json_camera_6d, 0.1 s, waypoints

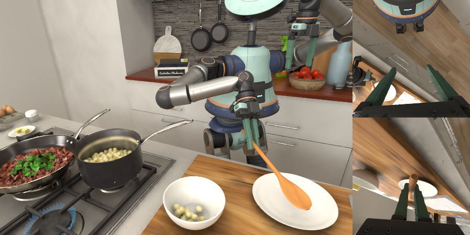R 243 89 694, 5 95 -30, 97 3 25, 12. L 445 -194 803, 5 91 41, 96 -16 25, 80. Camera 501, -5 -91 -41
{"right": {"position": [0.243, 0.089, 0.694], "rotation": [-0.244, 0.302, 0.922, 0.969, 0.031, 0.246], "gripper": 0.012}, "left": {"position": [0.445, -0.194, 0.803], "rotation": [-0.289, -0.383, 0.877, 0.956, -0.161, 0.245], "gripper": 0.080}}

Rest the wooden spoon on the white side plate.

{"right": {"position": [0.265, 0.131, 0.708], "rotation": [-0.248, 0.350, 0.903, 0.967, 0.030, 0.254], "gripper": 0.000}, "left": {"position": [0.445, -0.194, 0.803], "rotation": [-0.289, -0.383, 0.877, 0.956, -0.161, 0.245], "gripper": 0.080}}
